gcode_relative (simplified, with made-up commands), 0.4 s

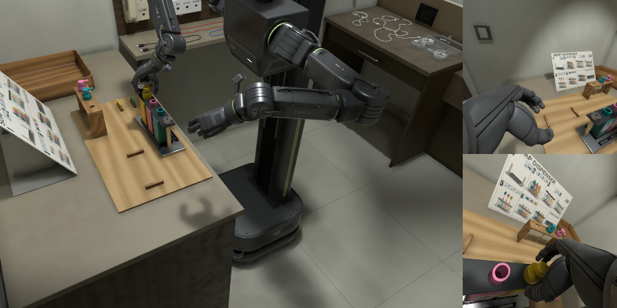R 462 -78 965, 0 -1 -100, 84 -54 1, 45, tips 12 10 104, 20 67 105, 5 68 105, -8 35 53, -18 33 47. L 440 297 1060, 0 -65 -76, -100 -1 0, 36, tips 12 -15 104, 20 -63 106, 5 -63 106, -9 -34 56, -18 -33 50. Base. Camera 818 1045 1698, -41 -63 -66, -86 51 4

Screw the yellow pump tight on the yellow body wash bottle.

T1 G91 G1 X0.0 Y-0.5 Z-0.3 A0.0 B0.2 C39.4 S44.0
T1 M100 (thumb) -0.2 0.9 0.0
T1 M100 (ring) 0.0 -0.3 1.0
T1 M100 (little) -0.3 -0.4 1.4
